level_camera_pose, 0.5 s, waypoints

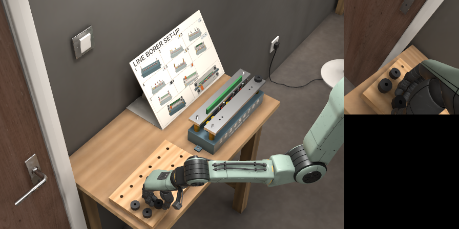R -51 1383 884, 0 100 0, -88 0 48, 25, tips 20 32 149, 31 76 150, 8 76 150, -13 49 79. Base. Camera 1426, 0 73 68, 100 0 0
R487846471500600500412500548025t500500500i500500500m500500500r500500500 B500500500

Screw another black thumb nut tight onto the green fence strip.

R487844471500600500412500548009t500513497i499495499m499493497r500500493
